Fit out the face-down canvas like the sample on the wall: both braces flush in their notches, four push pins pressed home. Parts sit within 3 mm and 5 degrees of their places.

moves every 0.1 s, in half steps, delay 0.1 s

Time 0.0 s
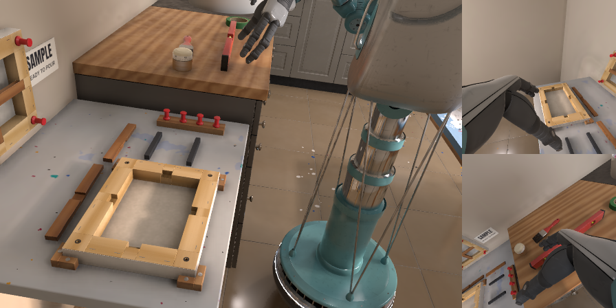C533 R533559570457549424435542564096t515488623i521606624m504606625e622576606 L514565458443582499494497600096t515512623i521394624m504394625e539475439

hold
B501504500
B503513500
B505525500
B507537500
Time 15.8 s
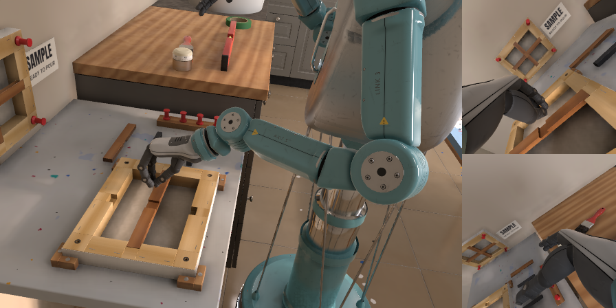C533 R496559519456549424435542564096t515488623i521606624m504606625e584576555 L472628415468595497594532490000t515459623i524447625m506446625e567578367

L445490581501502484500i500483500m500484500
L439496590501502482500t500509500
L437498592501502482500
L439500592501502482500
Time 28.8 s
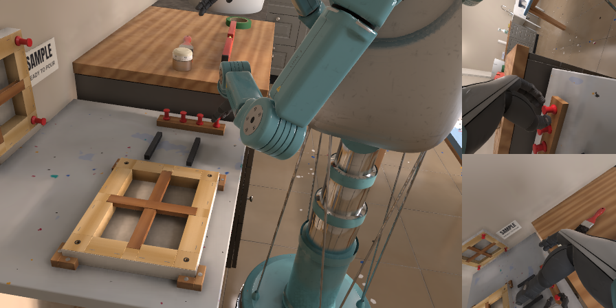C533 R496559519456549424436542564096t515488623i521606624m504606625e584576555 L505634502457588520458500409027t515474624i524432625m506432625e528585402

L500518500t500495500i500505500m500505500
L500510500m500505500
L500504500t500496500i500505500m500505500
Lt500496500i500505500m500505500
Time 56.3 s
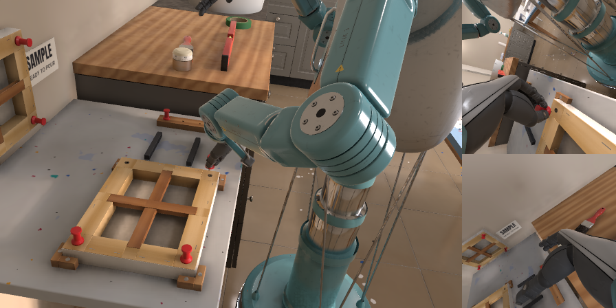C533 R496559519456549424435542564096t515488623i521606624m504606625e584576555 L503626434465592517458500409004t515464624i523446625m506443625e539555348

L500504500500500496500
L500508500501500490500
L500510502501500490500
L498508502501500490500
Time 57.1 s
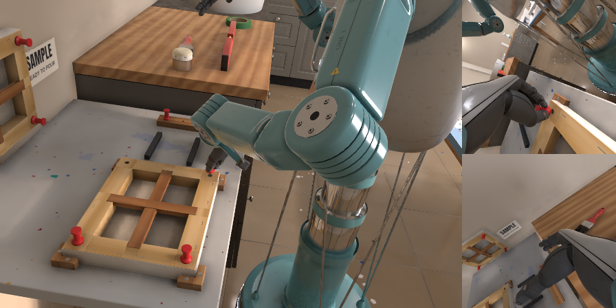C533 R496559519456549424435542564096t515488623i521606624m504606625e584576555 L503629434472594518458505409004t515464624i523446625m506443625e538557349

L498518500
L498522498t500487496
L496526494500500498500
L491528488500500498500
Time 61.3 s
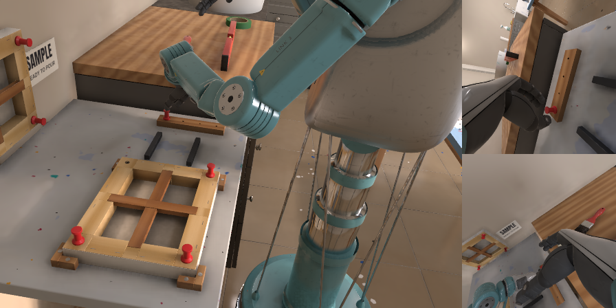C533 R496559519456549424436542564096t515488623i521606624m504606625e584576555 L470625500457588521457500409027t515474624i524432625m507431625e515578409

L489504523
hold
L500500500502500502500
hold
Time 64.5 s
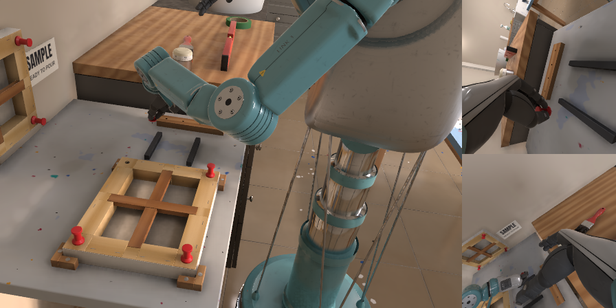C533 R496559519456549424435542564096t515488623i521606624m504606625e584576555 L462625478459589519457500409005t516465624i523447625m506444625e514575395

L476496401498500494500m500507497
L476498401498500494500t500488496m499507497
L477500405498500496500
L479504409496500496500
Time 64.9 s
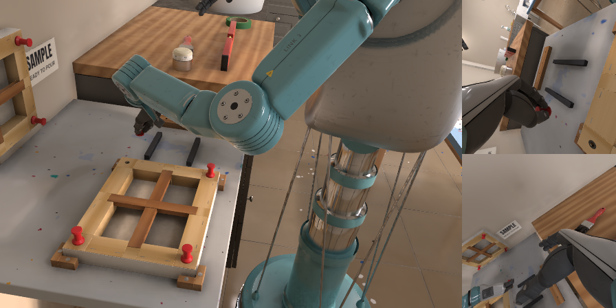C533 R496559519456549424435542564096t515488623i521606624m504606625e584576555 L457624457462591518457501410004t516465624i523447625m507444625e514570382

L484510427
L487516449498500498500
L492514472
L497506488
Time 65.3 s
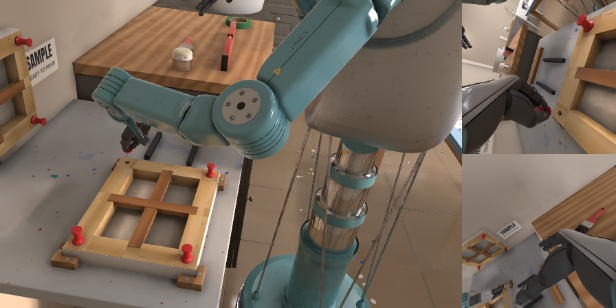C533 R496559519456549424435542564096t515488623i521606624m504606625e584576555 L454626442464592517457500410004t516465624i523447625m506444625e515567375

hold
L500500500
hold
L500502502500500498500t499488496m500508496
L502506504500500496500
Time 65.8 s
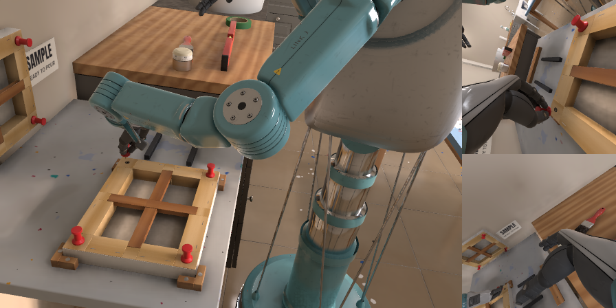C533 R496559519456549424435542564096t515488623i521606624m504606625e584576555 L453626440464592517457500410004t516465624i523447625m506444625e516567375

L502512506500500494500
L500512504
L500512502
L500512500
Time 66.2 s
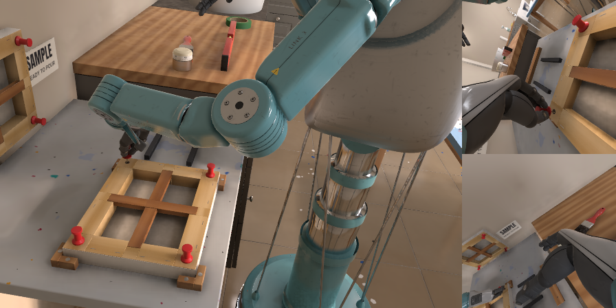C533 R496559519456549424436542564096t515488623i521606624m504606625e584576555 L454628441467593516457501410004t515465624i523447625m507444625e515568377

L500516500
L500518498
L500522498498500498500
L496528494
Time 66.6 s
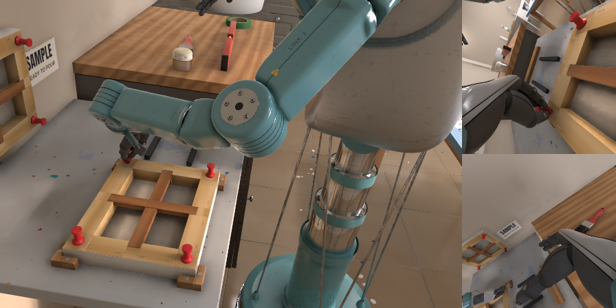C533 R496559519456549424435542564096t515488623i521606624m504606625e584576555 L454631441467593517457501410004t515465624i523447625m507444625e515569378

L493532490500500498500
L491534488502500496500t502487496m499507497
L489532489502500496500
L489532489504500496500
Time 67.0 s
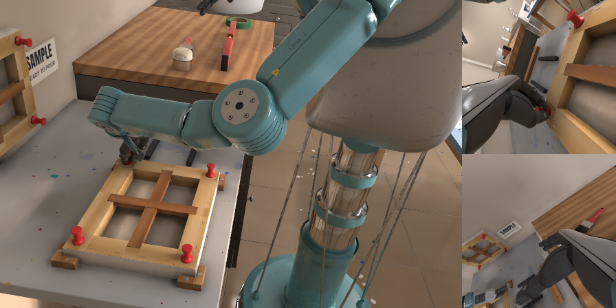C533 R496559519456549424435542564096t515488623i521606624m504606625e584576555 L454633441469593519457504410004t515465624i523447624m506444625e514569380

L491532488506498496500
L491532490498498500500t501491498i499504499m500506498
L494528494490500503500
L498516498488500505500t501491497m500507497
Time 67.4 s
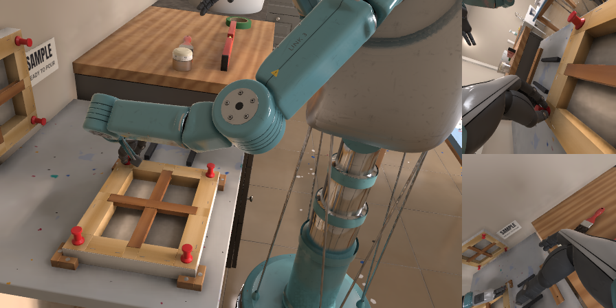C533 R496559519456549424435542564096t515488623i521606624m504606625e584576555 L453633440471593523457509410004t515463623i523446625m506443625e514570381

L502504502492498504500t501490496i499505498
L502496504t501488496i499506498m500508497
L502492504
L502492502498500502500
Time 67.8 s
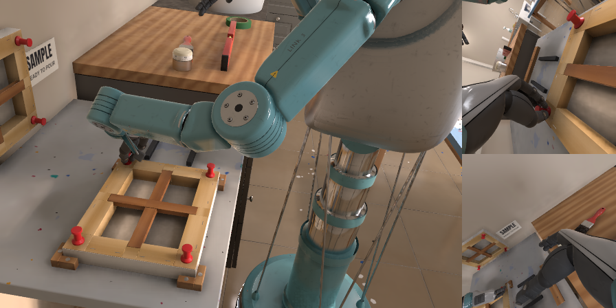C533 R495559519456549424436542564096t515488623i521606624m504606625e584576556 L453632440469593518457503410004t515464624i523447625m507443625e515569379

hold
hold
hold
L500502500t500494498i499502499m499504498
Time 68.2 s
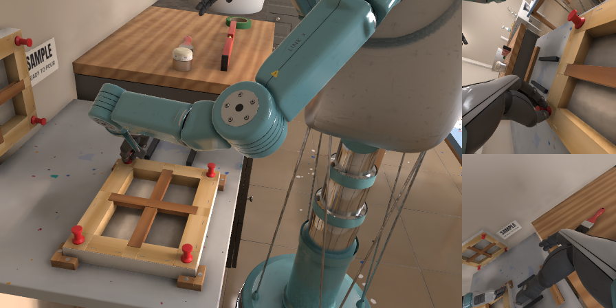C533 R495559519456549424435542564096t515488623i521606624m504606625e584576556 L454632441468593517457502410004t516464624i524447625m507443626e515569378

L500504502498500500500t499500500i500501500m500501500
Lt500501500i500499500m500499500
L500500500498500502500t500501500i500498500m500498500
Lt500501500i500497500m500497500
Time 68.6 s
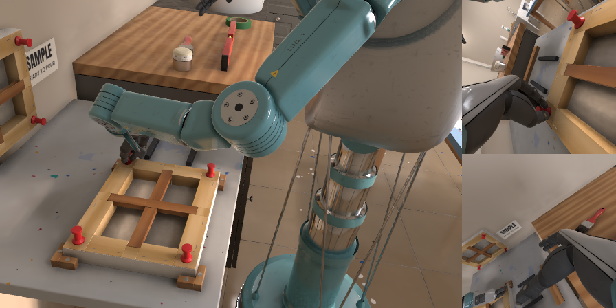C533 R496559519456549424435542564096t515488623i521606624m504606625e584576555 L454632441468593517457501410006t515466624i524446625m507442626e515569379

L500498500t500502500i500497500m500497500
L500484500t500508500i500488500m500491500
L502466500t500514500i500484500m500487499
L506444500t500513500i500485500m500488499
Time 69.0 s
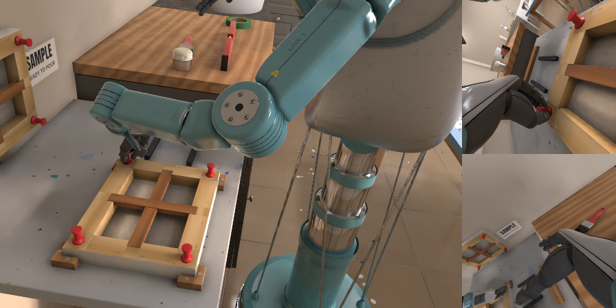C533 R496559519456549424435542564096t515488623i521606624m504606625e584576555 L454631441467593516457501410014t515469624i524441625m507438626e515569378

L512428501t500508500
L524418503t500503500i500496500
L536416504500500498500
L542422506
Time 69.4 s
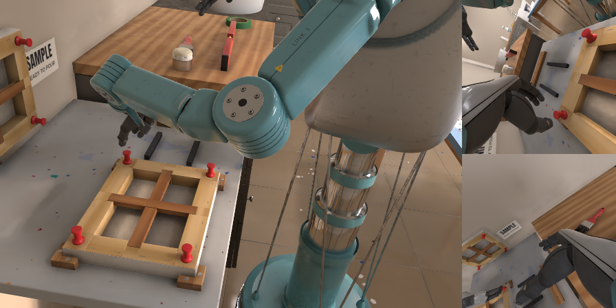C533 R496559519456549424435542564096t515488623i521606624m504606625e584576555 L456617441467593516458500409040t515481624i524426625m507426625e515564371

L543432508
L532450506
L522466503
L510482501
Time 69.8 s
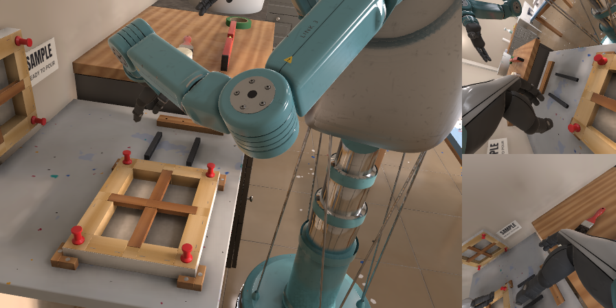C533 R496559519456549424435542564096t515488623i521606624m504606625e584576555 L465602442467593516458500409040t515481624i524426625m507426625e517559364

hold
L500500500
hold
hold
